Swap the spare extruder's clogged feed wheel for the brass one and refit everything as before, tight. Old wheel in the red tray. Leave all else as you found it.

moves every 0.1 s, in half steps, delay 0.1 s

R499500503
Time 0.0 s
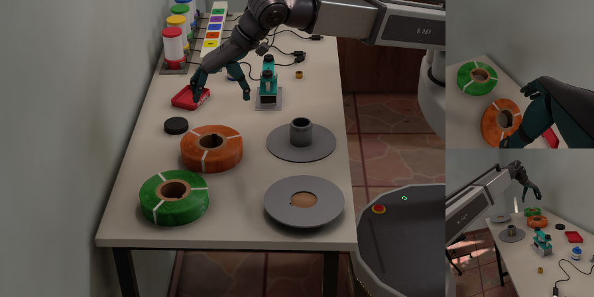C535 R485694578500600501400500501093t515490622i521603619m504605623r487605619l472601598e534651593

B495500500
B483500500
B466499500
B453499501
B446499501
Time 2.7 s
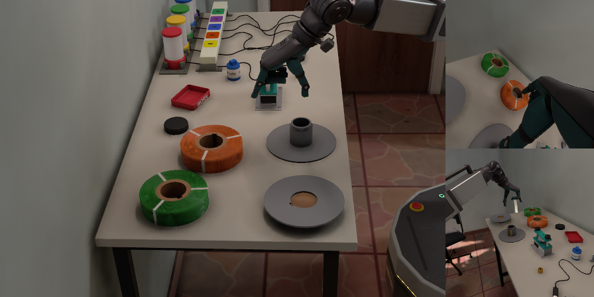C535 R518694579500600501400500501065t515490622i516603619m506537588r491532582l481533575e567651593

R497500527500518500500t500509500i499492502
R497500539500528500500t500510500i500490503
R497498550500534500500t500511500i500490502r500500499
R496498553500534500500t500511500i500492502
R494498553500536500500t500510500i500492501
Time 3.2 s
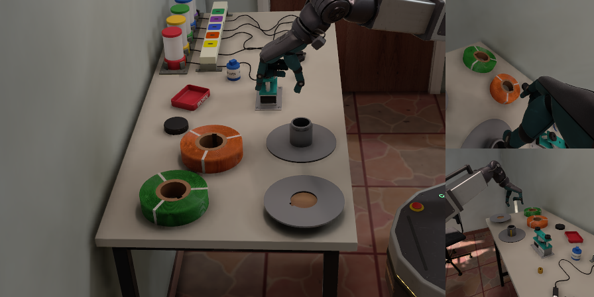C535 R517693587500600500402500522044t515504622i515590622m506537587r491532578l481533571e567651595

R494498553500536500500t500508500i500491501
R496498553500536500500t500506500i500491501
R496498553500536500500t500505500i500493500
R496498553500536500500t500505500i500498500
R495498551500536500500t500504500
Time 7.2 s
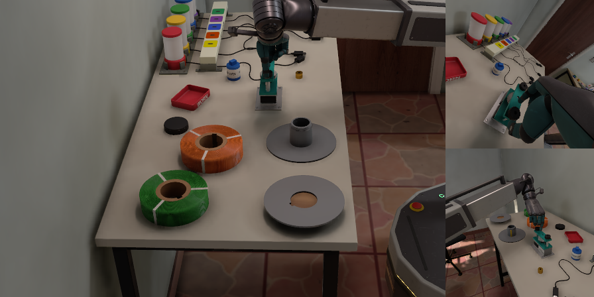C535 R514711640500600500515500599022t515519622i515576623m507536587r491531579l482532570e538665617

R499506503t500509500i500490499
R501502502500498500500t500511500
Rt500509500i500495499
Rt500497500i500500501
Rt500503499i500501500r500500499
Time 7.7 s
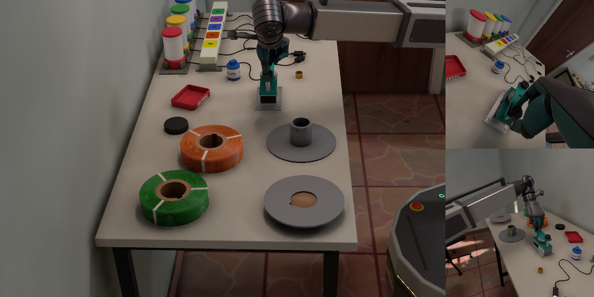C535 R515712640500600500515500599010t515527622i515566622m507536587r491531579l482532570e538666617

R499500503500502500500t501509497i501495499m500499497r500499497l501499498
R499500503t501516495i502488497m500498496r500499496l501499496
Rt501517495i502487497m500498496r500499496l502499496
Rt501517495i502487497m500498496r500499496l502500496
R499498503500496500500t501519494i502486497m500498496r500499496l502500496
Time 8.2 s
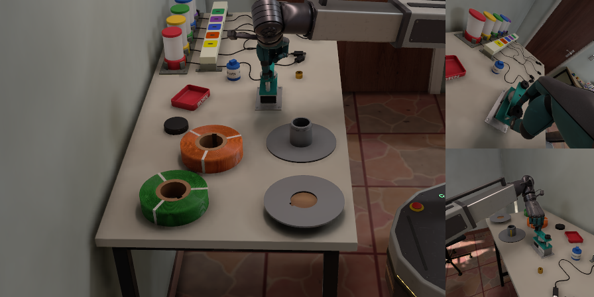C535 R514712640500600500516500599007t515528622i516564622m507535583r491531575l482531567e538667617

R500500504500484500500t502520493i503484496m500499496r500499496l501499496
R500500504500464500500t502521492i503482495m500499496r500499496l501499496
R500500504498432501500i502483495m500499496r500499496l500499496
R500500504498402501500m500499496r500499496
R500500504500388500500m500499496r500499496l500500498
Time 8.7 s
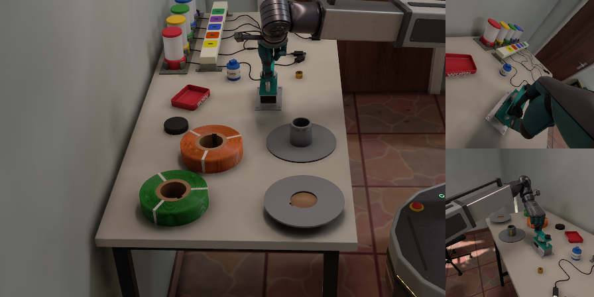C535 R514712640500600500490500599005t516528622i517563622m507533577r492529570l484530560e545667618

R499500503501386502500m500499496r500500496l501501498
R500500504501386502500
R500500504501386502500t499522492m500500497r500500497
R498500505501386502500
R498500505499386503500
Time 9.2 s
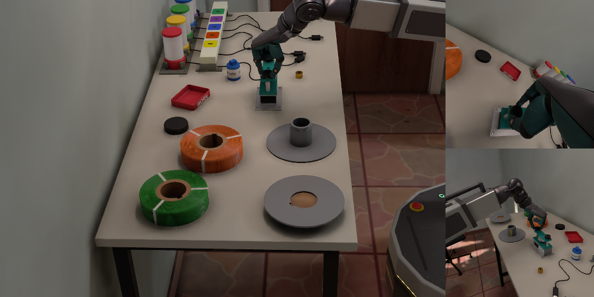C535 R514712639501600500410501544004t518528622i516564622m507532572r492528566l484531557e564667634

R498500505498386501500
R498500505498386501500
R498500505498386501500t497520493i503482495m500500499r500501498
R498500505498390501500t497515495i502486497r500500498
R495500504498414501500t499505499i500495499r500500499
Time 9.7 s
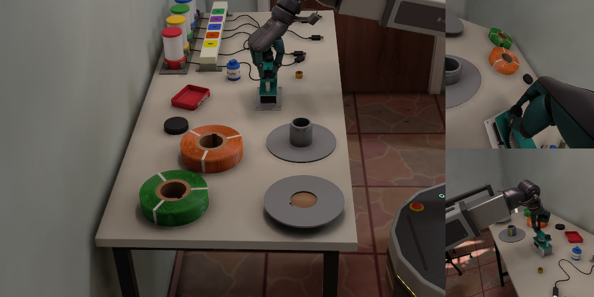C535 R514712639501600501416501446004t518529622i516564622m507532571r492528565l484531556e559667656

R495500504498446501500t500499500i499500500m500500501r500500501
R495500504498488501500t500499500m500500501
R497502503498526501500t499499500i501500500
R497502503500566500500t498499500i501500500r500500499
R497500503499596498500t498497500i500502500
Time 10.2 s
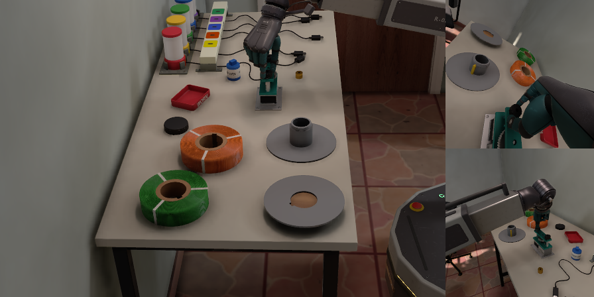C535 R514712639500600500438500422007t520527622i516566623m507532571r492528566l484531557e553667661

R499500503500610500500t497493500i499507500m500501503r500500503l499500502
R501500502501612502500m500499507r499501507l499500505
R501500502501614502500t497496500m500502510r499501506l499501510
R499500503501614502500t498499500m500502506r499502507l499501510
R498500501501614502500i500501500m500501504r500502505l500501508
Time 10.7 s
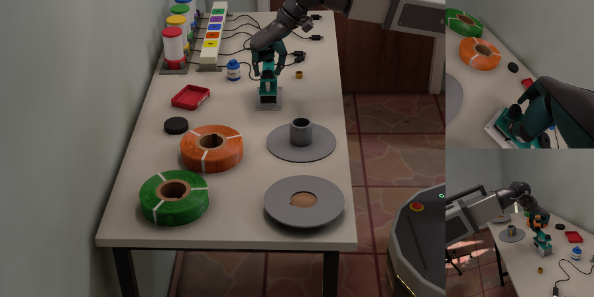C535 R514712640501600499400501504017t516520622i515573623m507532578r492529572l483531562e566668644

R498500501502614499500t500503500i499500500m499503507r500502504l500501505
R501500502502614499500t500507500i500496500
R501500502502614499500t500510500i500492500
R500500500501614497500t500510500i501490499
R498500501501610497500t500502499i500499500m500500499
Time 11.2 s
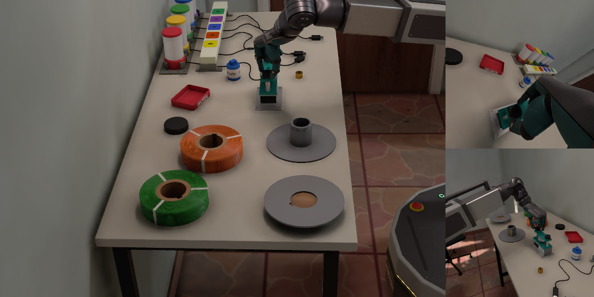C535 R515712640499600499452500588013t515525622i515570623m506536587r491532578l482532570e555667623

R498500501501584497500t503507497i501495499m500499497r500499496l500500498
R496500501501554497500t504515494i502489497m500498496l501499496
R497500503499512498500t504519493i502484495m501498496r500499496
R497500503499474498500i502487496m501498496r500499496l502500496
R497498503499434498500t505519494i502485496m500498496r500499496l501500496
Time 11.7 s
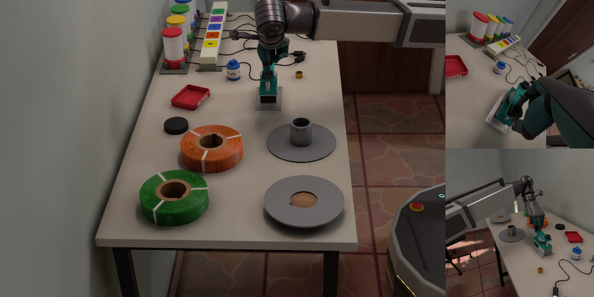C535 R515712640499600500511500599006t512528621i516563622m506535583r491531575l483531566e540667617

R497498503500402500500m500499496r500499496l501500496
R497500503500388500500m500499496r500499496l501499496
R497500503500386500500t504520493m500499496r500499496l501500496
R497500503501384502500m500499496r500499496l500500497
R496500501501384502500m500499496r500499496l500500498
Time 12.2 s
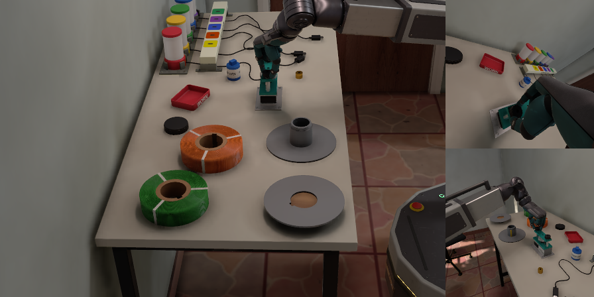C535 R514712640501600500435501576005t514528621i516562622m507533577r492529570l484531560e559667626

R496500501501386502500t502520493m500499496r500500496
R497500503498386501500
R497500503498386501500m500500497r500500497
R496500501498384501500
R498500501498384501500
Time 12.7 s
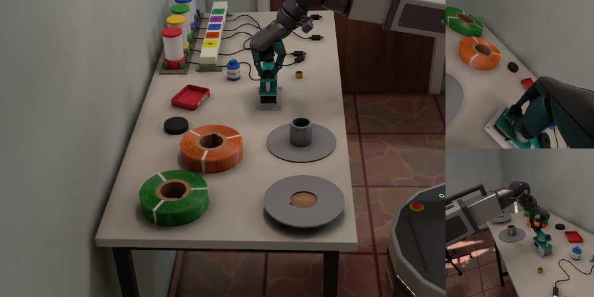C535 R514712639501600501401501484004t515529621i516563622m507532572r492529566l483531557e565668648

R499500503498390501500t500514495i502488497
R499500503498414501500t500505499i501496499r500500499
R497500503498444501500t500499500i500499500m500500501r500500501
R496500501497486499500i500499500r500500501
R499500503497526499500t499499500i500500499r500500499
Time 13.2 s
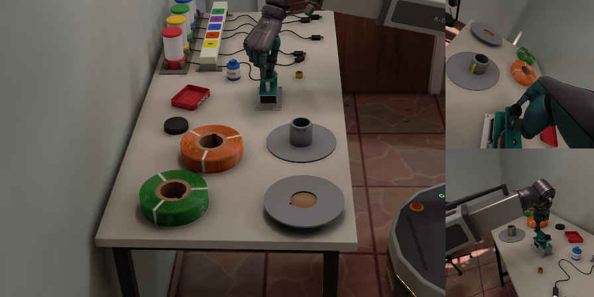C535 R514712639500600501444500417005t516528621i516565622m507532571r492528566l483531557e551667662

R499500503500566500500t499499500i500501500r500500499
R499500503500596500500t499497500i500503500
R499500503500610500500t499494500i499507501m500501503r500500503l500500502
R501500502500612500500t500494500i499508500m500500506r499501505l499500505
R501500502500612500500m500502509r499501505l500499507
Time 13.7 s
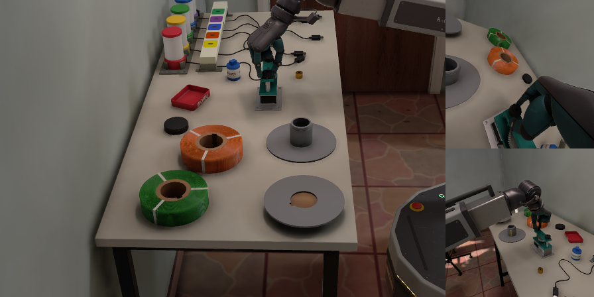C535 R514712640501600500406501465011t515524621i516569623m507532572r492528567l483531558e562668653

R498500501501614502500i500502500m500501506l499501508
R498500501503614501500m500501504r500501503
R498500501502614499500t500502500i500501500m499503507r500502506l500502507
R501500502502614499500t500506500i500497500
R501500502501614497500t500509500i500494500
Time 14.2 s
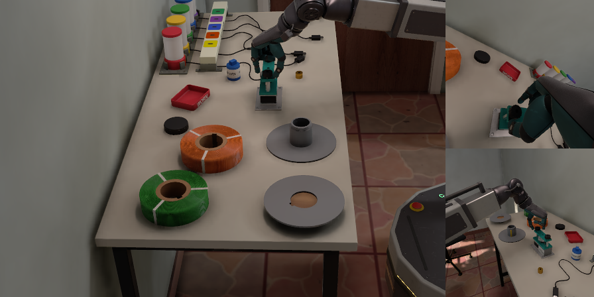C535 R514712640500600499421501561019t515521621i515575623m507534582r491530575l482531567e563667631

R500500500501614497500t500510501i500490500
R498500501501610497500t501499500i500494500
R498500501501584497500t503504498i501498499m500500499r500499498l500500499
R496502501501552497500t504512496i502493499m500498496r500499496l501500497
R498502501500512496500t503520493i502486496l501499496
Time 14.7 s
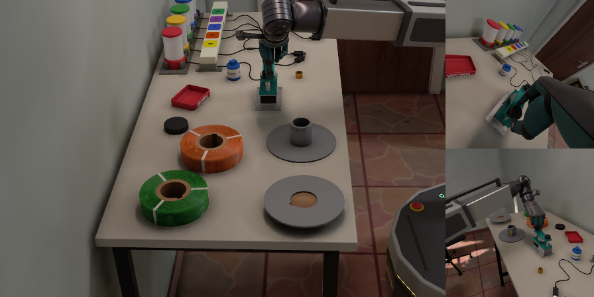C535 R515712640498600500504500600011t514525622i516566623m506536586r491531579l482532570e542666618

R499500503499474496500i501486496m500498496r500499496l502499496
R499500503499432498500t504522493i502483495m501498496r500499496l502499496
R497500503500402500500m501499496r500499496l501500496
R499500503500388500500m500499496r500499496l501499496
R497500503502386499500m500499496r500499496l501499496
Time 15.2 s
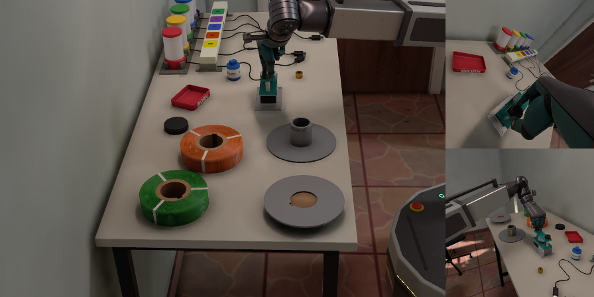C535 R514712640500600499470500596005t514528621i516563622m507533580r492530573l484531563e550667620

R497500503502386499500t502521493m500499496r500499496l500500497
R497502503500384500500m500499496r500499496
R498502505498384501500m500499496r500499496l500501499
R498500505499386503500
R497502503499386503500m500500497r500500496l500501499
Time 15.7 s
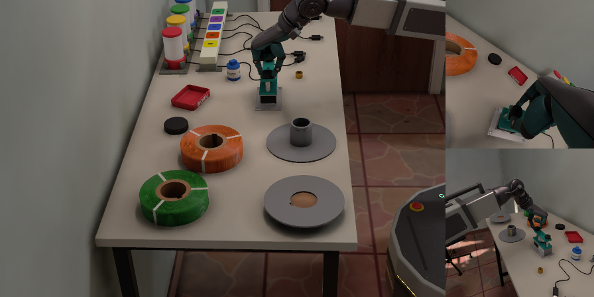C535 R514712639501600500403501524004t515528621i516563622m507532574r492528568l483530558e565667639

R497502503501384502500
R497500503500384500500
R497500503498388501500t500516495i502487497m500500499
R497500503498412501500t500505499i501495499r499500500
R497500503498442501500t500499500i500499500m500500501r500500501
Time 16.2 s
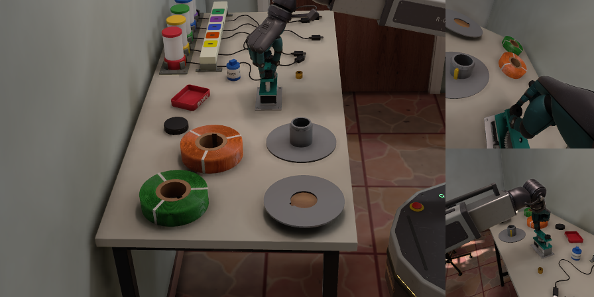C535 R514712639500600501428501431004t516529621i516564622m507532571r492528565l483531557e556667659

R497502503497470499500i499500500m500500501
R497502503t499499500
Rt498499500i500500499
Rt498496500i501502500
Rt497492500i500507500m500501503r500500503l500500502
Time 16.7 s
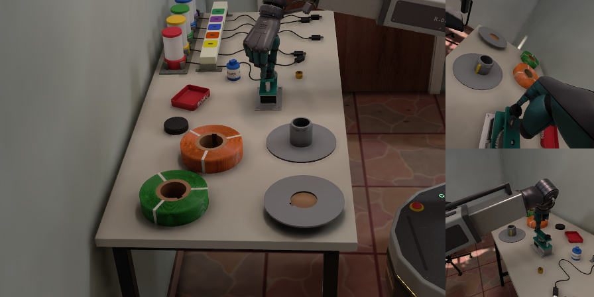C535 R514712639500600500448500415007t517527622i515566623m507532572r492528566l483531557e549667663

Ri500509500r500501505l500499506
Rt499496500i499506500m500502510r500501505l500499508
Rt500499500m500502507r499502506l499501509
R498500501500506500500m499502506r499502505
R498500501500520500500m499501503r499502504l500501505
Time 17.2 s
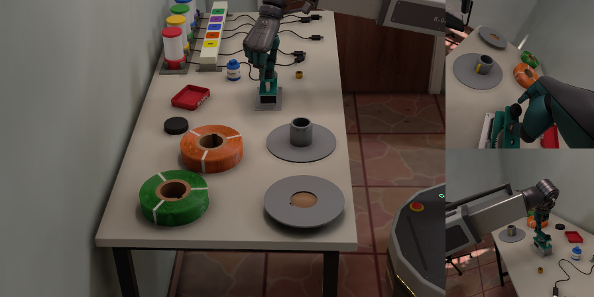C535 R514712639500600500448500414020t515520622i515575623m507534580r492529573l483531565e549667663

R497500503500544500500m500501503r500501503
R499500503500578500500m500501503l500501502
R501500502500602500500m500501503l500501502
R500500500501612502500
R498500501501614502500m500501502
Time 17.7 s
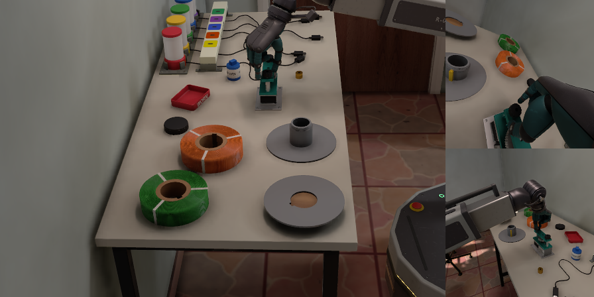C535 R514712640501600500413501451021t515520622i515575623m506536585r491531578l482532570e560668656

R500500500501614502500
R501500502500614500500m500500501
R501500502502614499500
R499500503502614499500t500503500i500495500
R500500500502614499500t500506500i500492500
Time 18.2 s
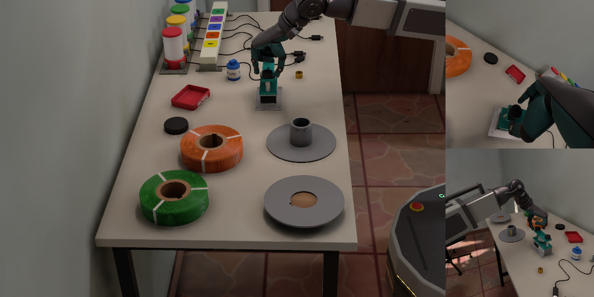C535 R514712640501600499413501549021t515520622i515575623m506536587r491531579l482532570e564668634

R500500500502614499500t500509500i500492499
R500498500502614499500t500510500i500493499
R498498501501604497500t501501499m500500499r500500499
R498500501501576497500t503508497i501491498m500499497r500499496l501500498
R498500501501540497500t504516494i502484496m500498496l501499496
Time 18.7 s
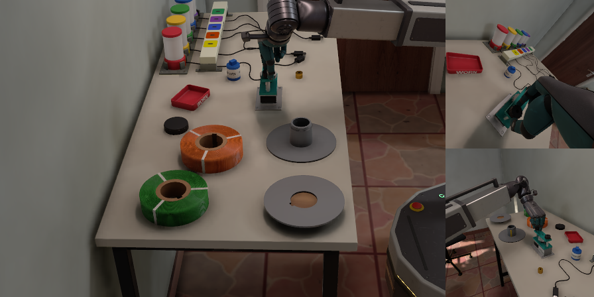C535 R515712640499600499495501600010t512525622i515565622m506536587r491531579l482532570e544667618

R499500503501500497500t505519493i503482495m500498496r500499496l502499496
R497500503499462498500m500498496r500499496l502499496
R497500503499424498500t504519494i503483495m500498496r500499496l501500496
R496500501500398500500t503517495i502485496m500499496r500499496l501499496
R496500501500388500500t503518495i502484496m500499496r500499496l501499496
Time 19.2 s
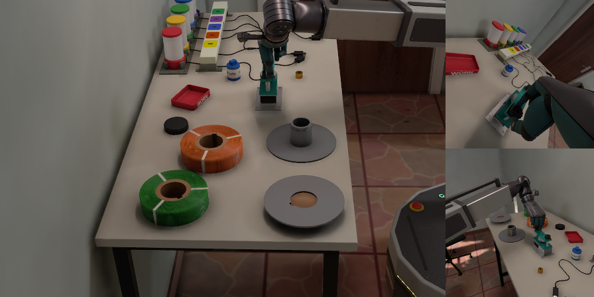C535 R514712640500600500484500599006t513526621i516562622m506533581r492530573l483531564e547667619

R496500501500386500500t504519494i503483495m500499496r500499496l501500496
R497500503500386500500m500499496r500499496
R496500501499386503500t503519494m500499496r500499496
R498502501499388503500m500499496r500500496l500500498
R498502501498388501500
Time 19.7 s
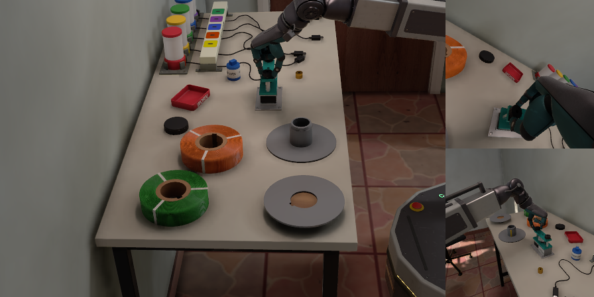C535 R514712640501600501407501537006t514526621i517561622m507532575r492528568l484531558e565668636

R499500503497386499500m500500497r500500497
R497500503497386499500
R498502501498386501500t501518494i502482495m500501498r500500497
R498500501498396501500t500511497i501489497r500500499
R499500503497424499500t499502500i500498500m500500501r500500501
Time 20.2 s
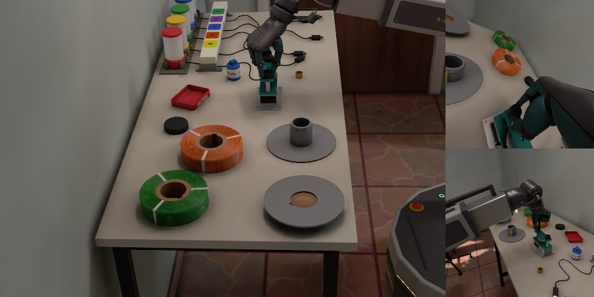C535 R514712639500600501420501440005t515527621i517563622m507532570r492528565l484531556e558667657

R497500503497460497500t499499500i501500500r500500501
R499500503499500496500t499499500i501500500
R499502503499538498500t499499500
R501502504499576498500t500498500i500501500
R501502504499602498500t500496500i500504500
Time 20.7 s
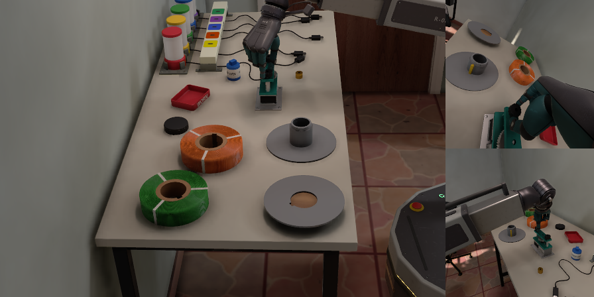C535 R513712639500600500435500424008t515526622i517565623m507532571r492528566l484531556e553667661

R501500502500614500500t500495500i499508500m500501507r500500503l499500506
R500500500501614502500i498509499m500502510l499500505
R500500500501614502500i498506499m500502507r499502506l499501509
R498500501500614500500i499502500m500501503r499502506l500501505
R498500501500614500500m500501503r500501505
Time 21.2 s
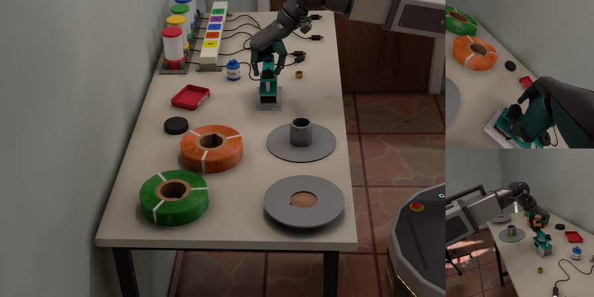C535 R514712640501600500401501510018t515521622i515574622m507533580r492529570l482531562e566668643

R498500501502614499500t501504500m500503507r500502505l500501506
R501500502502614499500t501507500i500496500
R500500500502616499500t500510500i500493500
R500500500502616499500t500509500i500490499l500501502
R498500501501604497500t501501500i500501500
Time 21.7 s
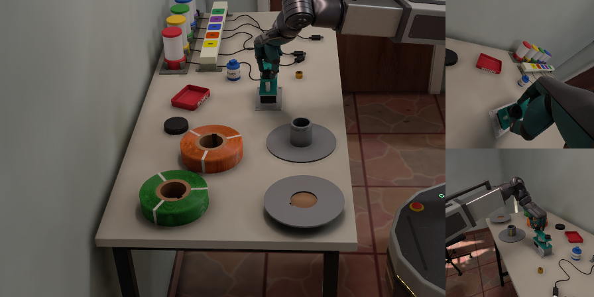C535 R514712640499600499457501590013t514525622i515571623m507536587r492532578l482532570e554667622

R498500501501578497500t503506498i501497500m500499498r500499497l500500499
R499500503501542497500t504513495i502490498m500498496r500499496l501499496
R499500503501502497500t504519493i502483496m500498496r500499496l502499496
R497500503499462498500m500498496r500499496l502500496
R497500503499424498500t504521493i502485496m500498496r500499496l502500496
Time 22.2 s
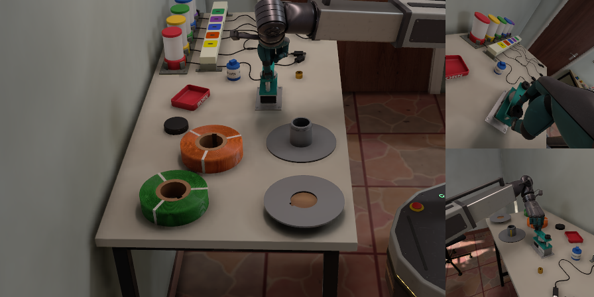C535 R515712640499600500509500600006t513528621i516563622m507535584r492531575l483531567e540667617

R497500503500398500500m500498496r500499496l501499496
R497500503500388500500t504521493m500499496r500499496l501499496
R497500503500386500500m500499496r500499496l500499496
R497500503501384502500m500499496r500499496
R497500503499384503500t502522493m500499496r500499496l500500498
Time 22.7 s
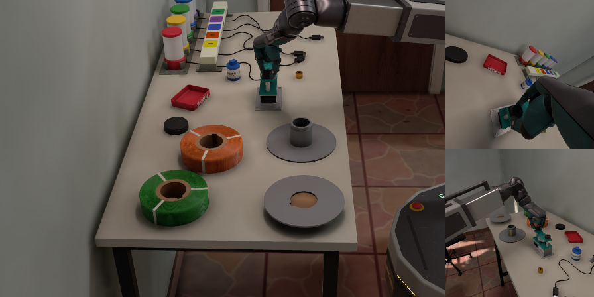C535 R514712640501600500431501572005t514528622i516563622m507533578r492529570l484530560e560667627

R495500504498386501500m500499496r500499496l500501498
R495500504498386501500
R495500504499386503500t500521492i502484495m500500497r500500497
R494500502499386503500
R496500501498386501500
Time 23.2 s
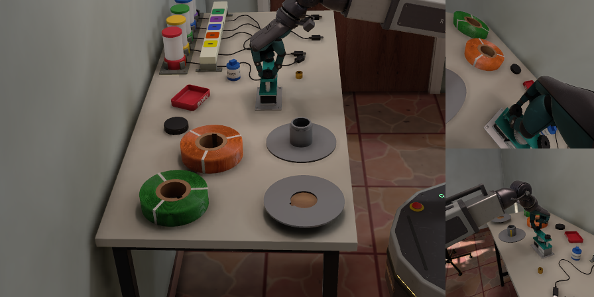C535 R514712639501600501403501478004t516529622i516563622m507532572r492528566l483531557e564668649

R495500504498396501500t499513496i502490498
R495500504498422501500t500502500i500498500m500500501r500499500
R495500504497458499500t500499500i500499500r500500501
R496500501499500498500t499499500i500500499
R497502503499538498500t498499500
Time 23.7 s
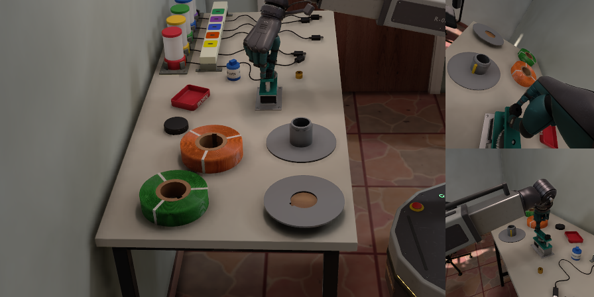C535 R514712639500600500445500417005t518528622i516565623m507532572r492528566l483531557e551667662

R499502503499576498500t498499500i500501500r500500499
R499500503500602500500t498496500i499504501r500500499
R501500502501612502500t498492500i499509501m500501503r500500503l499501504
R500500500501612502500t499493500m499502510r499501506l500500508
R500500500500612500500t500497500i500504500l500500505
